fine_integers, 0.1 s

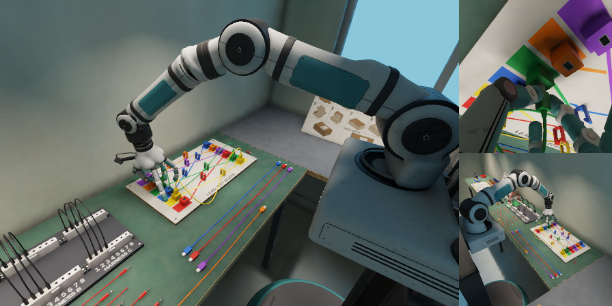R 690 87 814, -13 -16 -98, -24 -95 19, 38, tips 0 0 141, 111 -36 130, 4 24 150, -33 46 147, -113 -36 128. Base. Camera 162 532 1367, 41 -74 -54, -85 -52 7
68985,8655,81383,29370,-3776,-1696,3826,0,-39,14073,11068,-3641,12978,397,2373,14997,-3349,4605,14659,-11288,-3646,12825,0,0,0

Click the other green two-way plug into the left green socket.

69093,8751,81291,28824,-3683,-2405,2354,0,822,13484,11130,-3667,12913,-51,140,14021,-3283,4538,14701,-11720,-3779,12369,2,0,0
